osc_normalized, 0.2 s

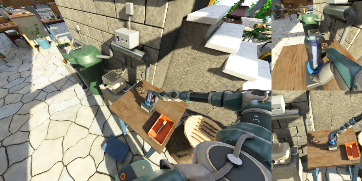R 484 -262 84, 0 59 -81, 100 0 -1, 50, tips 13 15 124, 23 79 126, 6 79 125, -10 42 56, -22 42 51. Base. Camera 128 -31 687, 63 -21 -75, -32 -95 0

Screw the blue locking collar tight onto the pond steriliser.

[0.000, 0.000, 0.000, 0.007, -0.001, -0.003, 0.28, 0.000, 0.000, 0.000, 0.000, 0.000, 0.000, 0.000, 0.000, 0.000, 0.000, 0.000, 0.000, 0.000, 0.000, 0.000, 0.000, 0.000, 0.000]
